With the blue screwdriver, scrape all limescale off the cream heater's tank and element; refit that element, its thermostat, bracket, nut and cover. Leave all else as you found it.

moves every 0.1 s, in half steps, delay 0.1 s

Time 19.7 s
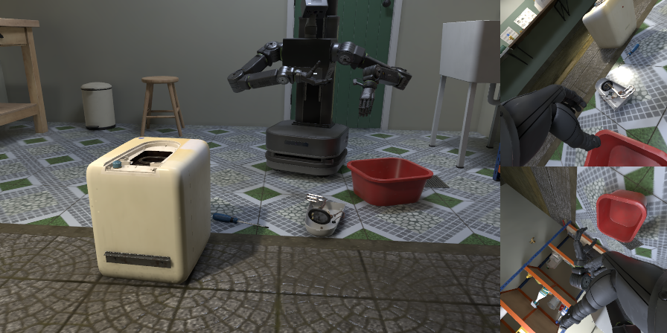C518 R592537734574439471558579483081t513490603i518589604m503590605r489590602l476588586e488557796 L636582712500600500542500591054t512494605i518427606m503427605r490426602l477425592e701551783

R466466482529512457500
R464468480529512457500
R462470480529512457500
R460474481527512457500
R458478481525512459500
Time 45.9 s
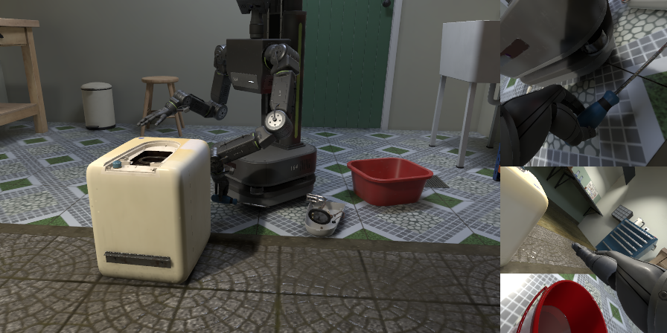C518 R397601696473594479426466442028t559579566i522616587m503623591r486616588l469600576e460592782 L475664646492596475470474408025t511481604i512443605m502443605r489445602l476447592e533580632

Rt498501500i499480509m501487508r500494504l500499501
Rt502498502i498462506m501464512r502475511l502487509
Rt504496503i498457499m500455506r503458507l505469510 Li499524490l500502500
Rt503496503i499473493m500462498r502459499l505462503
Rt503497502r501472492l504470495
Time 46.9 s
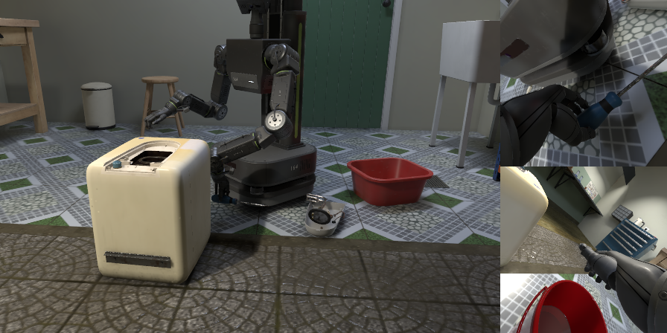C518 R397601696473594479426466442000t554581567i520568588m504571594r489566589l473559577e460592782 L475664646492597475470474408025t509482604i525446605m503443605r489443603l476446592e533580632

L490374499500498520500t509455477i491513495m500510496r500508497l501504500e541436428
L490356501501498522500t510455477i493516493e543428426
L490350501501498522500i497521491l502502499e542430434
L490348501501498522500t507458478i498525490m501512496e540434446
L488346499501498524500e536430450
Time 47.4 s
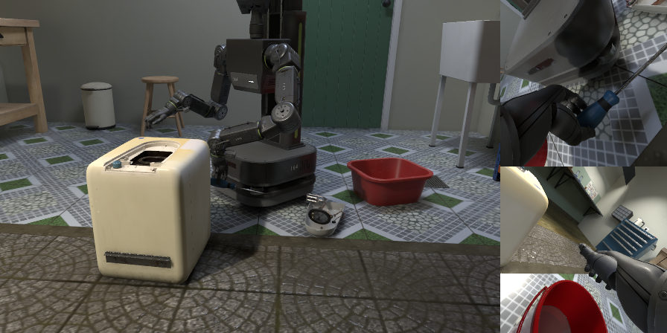C518 R397601696473594479426466442000t554580567i520568588m504571593r489566589l473558576e460592782 L473642646481595475475470408025t511480604i520442606m503443605r489444602l476448592e540569620

R500496498 L486346498501498524500e530426453
R506486479507494511500 L484346498501498526500e525426457
R511474455511486523500 L482348498501498526500
R516462435518480532500 L480348496501498526500t507456477l501502500
R517458425520478537500 L479348494499498526500
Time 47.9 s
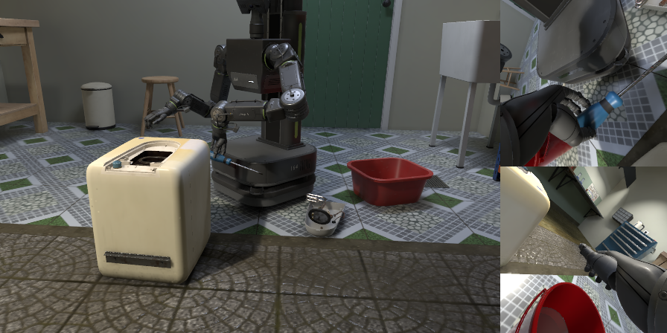C518 R397600693470593480429464439000t554580567i520568588m504571593r489566589l473558576e459592780 L470613646466590475481467408025t511481604i526445605m503443605r489443602l477447591e546556611

R517454421522478539500 L477348491499496526500
R519454420521476541500 L475350491501496528500t507456477i491524489l502502500
R519454420521476541500 L471350489501496530500
R519454420521476541500 L467352486500498532500
R517454421521476541500 L464354484500498532500
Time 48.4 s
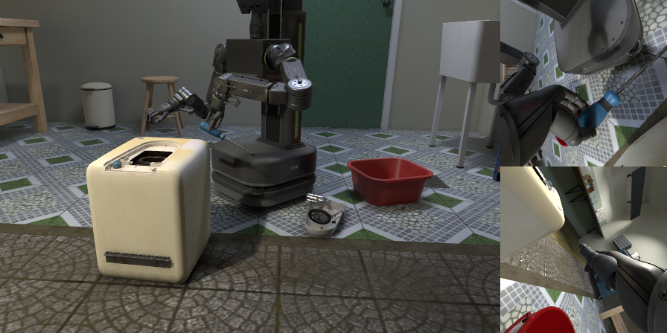C518 R400591678449585487449458425000t554580567i520568588m504571593r489566589l473558576e453593768 L465584644450583474490464407025t512481604i517443606m503444605r489445602l478448592e549545607

R517456421521476541500 L458356481500498534500t505457477r501504499l498501500
R517456421522476539500 L452358478500496536500
R519456422520476539500 L447362474500496538500
R517456423520476539500 L439368469499496540500t502458478l499498500
R517456423520476539500 L432376464499496542500
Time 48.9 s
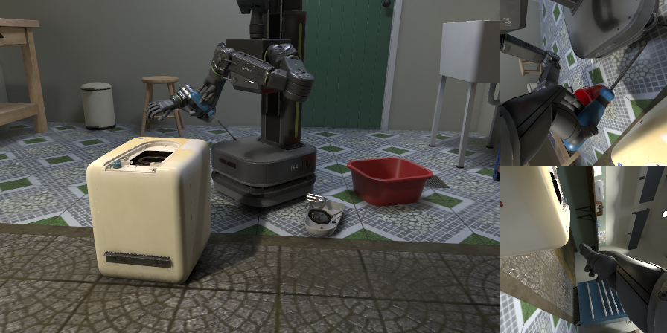C518 R403582663430570489473460412000t554580567i520568588m504571593r489566589l473558576e446590756 L456556640434570472500463407025t516480604i514442606m502444605r489448601l477449592e547538605

R517456423521476541500 L420386457499496544500
R517456421521476541500 L411396449499496546500
R517456421521476541500 L400412442498496548500t500458478l501501500
R517456423522476539500 L393426435500496550500
R517456423522476539500 L385444430498494550500
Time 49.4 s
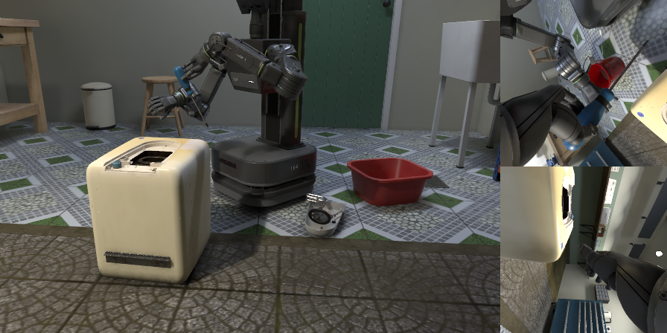C518 R405574648415551486497470405000t554580567i520568588m504571593r489566589l473558576e440586745 L440534631417548471513465407025t516480604i514442606m502444605r489448601l477447592e539536604

R517456425522476539500 L382458426500494550500
R515456425522474539500 L378472423498494550500
R515456425522474539500 L374484421498494550500t500458478
R513456425522476539500e464448447 L372494421498494548500
R515456425521476541500 L376500423499494546500
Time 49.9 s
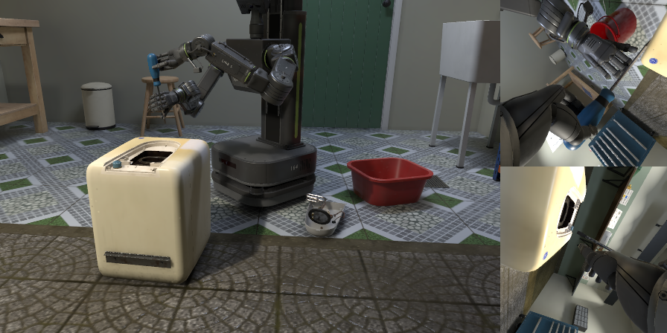C518 R408565632407530478519487403000t554580567i520568588m504571593r489566589l473558576e434578734 L417524617407519468525472408025t515480604i514442606m502444605r489447601l477448592e527542607

R515456425521476541500 L406504443498494534500
R514458427520476539500 Lt500458478i502528488m502511495r501503499
R510466447515482528500 L477504487
R506478468 L492502497
Lt502458478i496526490
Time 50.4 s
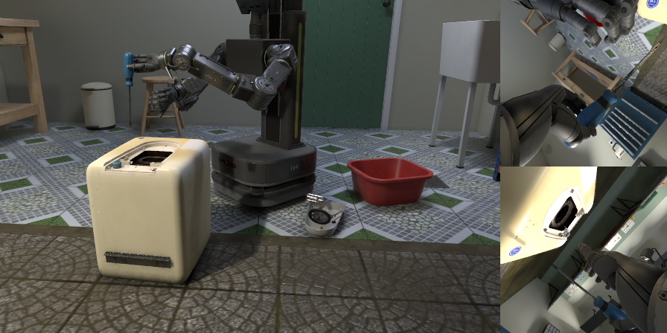C518 R411557618406510467534507406000t554580567i520568588m504571593r489566589l473558576e429568723 L400524606406500466533477408025t512480604i520443606m503443605r490445602l477447592e514547612

L498500502500500502500i495523491m500511496l500503499
hold
Lt508456477i494520491r500506498
hold
Lt509456478i500523490
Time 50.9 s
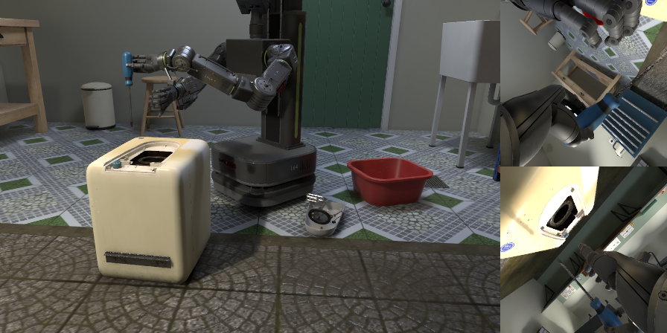C518 R411555616407508465536509407000t554580567i520568588m504571593r489566589l473558576e428566722 L399524606406499466534478409025t507481604i516444605m503443605r490444602l476447591e514547612

B507499509
B519498525
B533497544
Lt508457477i503525490r500504499l501500500 B542497556
B546497562
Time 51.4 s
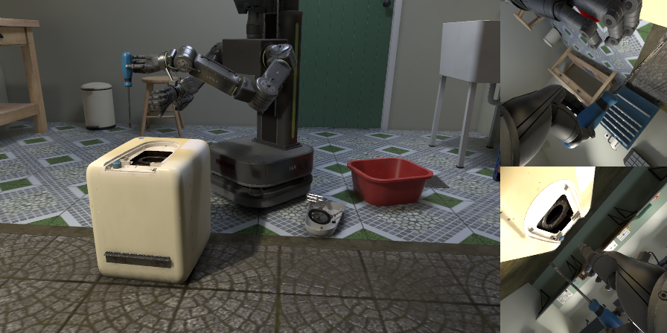C518 R413555605409508459542509410000t554580567i520568588m504571593r489566589l473558576e423566712 L402524594409499459540478411025t510481604i514443605m503443605r490445602l476449591e516547608

B544497559
B537498549
B524498532
L504494504t505458478i503527489l500501500 B510499514
hold
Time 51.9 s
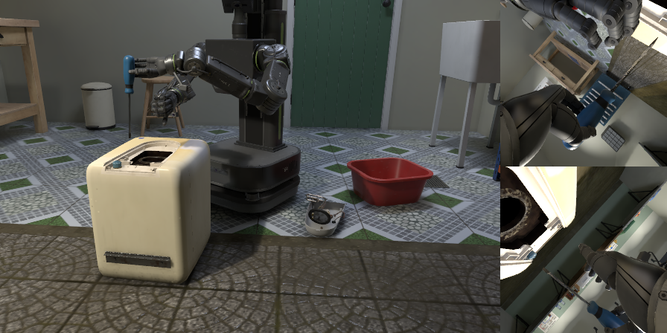C518 R422556574419508443558509419000t554580567i520568588m504571593r489566589l473558576e412566682 L413524561418499443556478420025t513480604i513442605m503443605r489446601l477448591e523547597

hold
Li497526490r500504499
hold
hold
Li502528488m500512495l500499500
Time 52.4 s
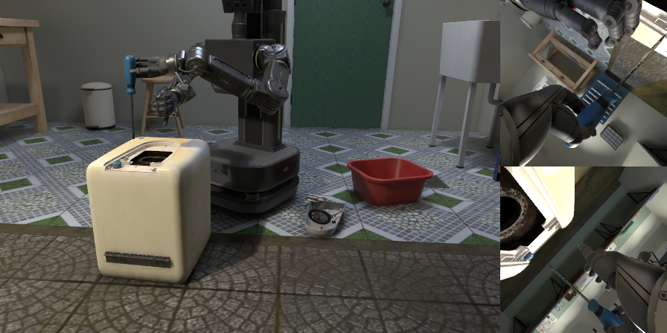C518 R423555574419508442558509419000t554580567i520568588m504571593r489566589l473558576e412566681 L414524561418499443556478420025t513480604i514442606m503443605r489445602l477449591e523547597

hold
hold
hold
Lt503458478i498527489l500502500
hold
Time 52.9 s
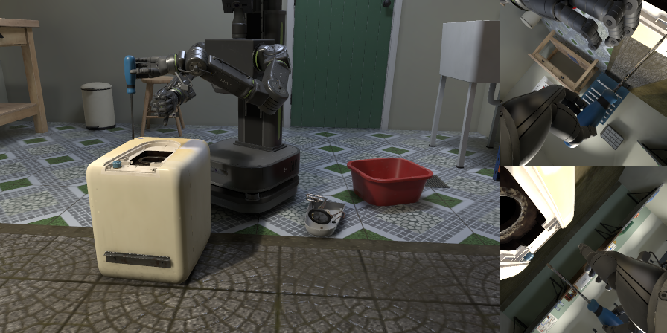C518 R423555574419508442558509419000t554580567i520568588m504571593r489566589l473558576e412566681 L414524561418499443556478420025t513480604i519442606m503443605r489445602l477448591e523547597

hold
Li503528488l500499500
R496498496
R484502464502500504500
R468504428505500509500
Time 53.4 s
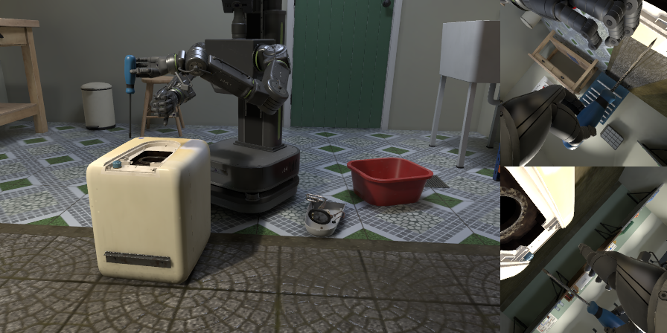C518 R423555574419508442558509419000t554580567i520568588m504571593r489566589l473558576e412566681 L414524561418499443556478420025t513480604i515442606m502443605r489446602l477448591e523547597

R454504406507500511500e517440442
R447500405507500511500e509422439
R444488427e494420451
R443478451e482426468
R446466476
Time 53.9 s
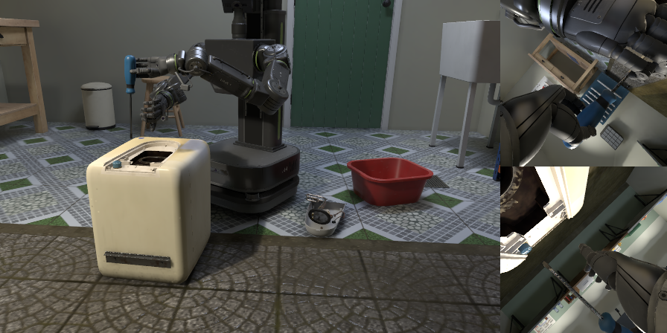C518 R415556559418505443557516419000t554580567i520568588m504571593r489566589l473558576e414556672 L414524561418499443556478420025t513480604i516442606m502443605r489446602l477448591e523547597

R453460491
R464454502
R473450509
R480450514500500502500
R484456516
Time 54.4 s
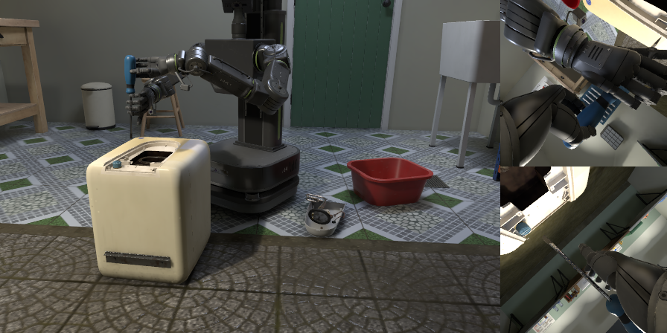C518 R406549556418505443557516420000t554580567i520568588m504571593r489566589l473558576e409547670 L414524561418499443556478420025t513480604i516442606m502443605r489446602l477448591e523547597

R488460515
R490464515500500500500
R493474511
hold
Lt502458478l500501500
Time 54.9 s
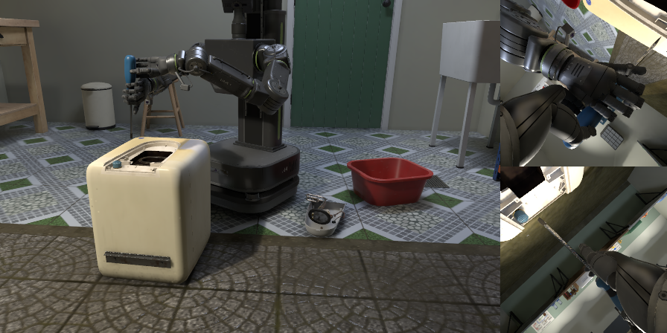C518 R404542558418505443557517420000t554580567i520568588m504571593r489566589l473558576e405544672 L414524561418499443556478420025t513480604i516442606m502443605r489446602l477448591e523547597

hold
hold
hold
Ri499489494m500488493r501488494
hold
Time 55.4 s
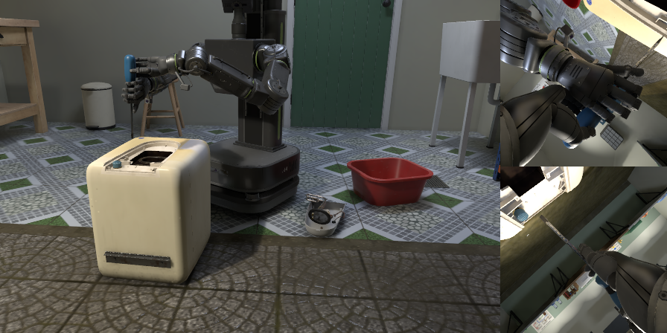C518 R404541558418504443557517420000t554580567i520568588m504570593r489566589l473558576e405544672 L414524561418499443556478420025t512480604i516442606m502443605r489445602l477448591e523547597

Ri500489494m500489493r501489493
Ri500491493m500490492r500491492
Ri500492492m500491491r500492491
Ri500493492m500492491r500501501
Ri500495491m500494491
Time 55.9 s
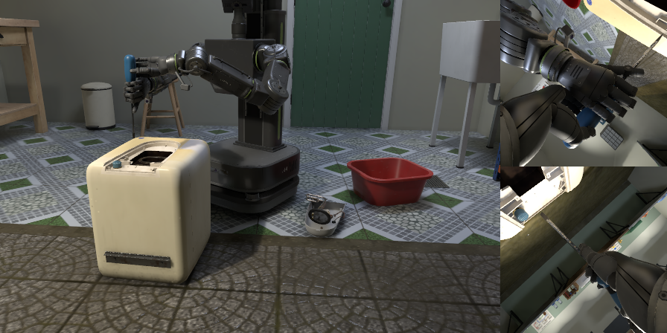C518 R403541558418505443557517419000t554580566i519550575m504551579r489550578l473558576e405544672 L414524562418499443556478420025t512480604i516442606m502443605r489445602l477448591e523547597

Ri500495491m500501501
Ri500495491
Ri500495491 Ll499500500
Ri500495491
Ri500501500m500499499r500498498l501496497
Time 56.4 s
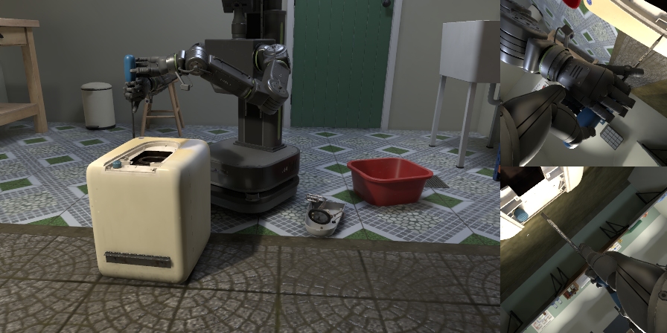C518 R404541558418504443557517419000t554580566i519543562m504552580r490554582l473558576e405544672 L414524561418499443556478420025t511480604i516442606m502443605r489445602l476448592e523547597

Ri500500499m500498498r500497498
Ri500500499m500498497r500497497l501495497
Ri500500498m500497496r500496496l500496497
Ri500500497m500497495r500496496l500495497
Ri500500497m500497495r500496496
